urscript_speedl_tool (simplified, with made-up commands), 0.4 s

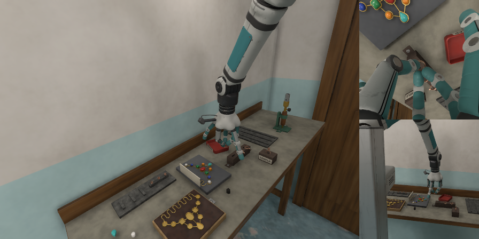R 157 395 625, -1 100 9, 78 -5 62, 7, tips 0 -11 145, 89 -29 145, 8 10 145, -7 8 145, -100 -32 140. Base. Camera 501, -4 40 92, 100 9 0

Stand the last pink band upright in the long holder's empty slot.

speedl(in_tool([-0.069, 0.081, 0.076, 0.14, -0.40, 0.39]), a=5)
rq_move(255)
set_thumb([0.000, 0.000, 0.000])
set_index([0.000, 0.000, 0.000])
set_middle([0.000, 0.000, 0.000])
set_ring([0.000, 0.000, 0.000])
set_little([0.000, 0.000, 0.000])
set_base([0.000, 0.000, 0.000])
